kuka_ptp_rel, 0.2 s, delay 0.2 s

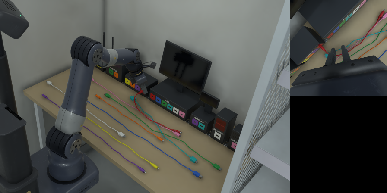R joints -9 29 84 -16 50 45, 576 34 920, 33 -16 -93, -46 -89 -1, 21. Torso joints 401. Base. Camera -528 -834 1969, 62 48 -61, 66 -75 8

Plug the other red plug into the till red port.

PTP_REL {A1 3.12, A2 1.28, A3 -3.48, A4 -1.71, A5 6.36, A6 11.46}
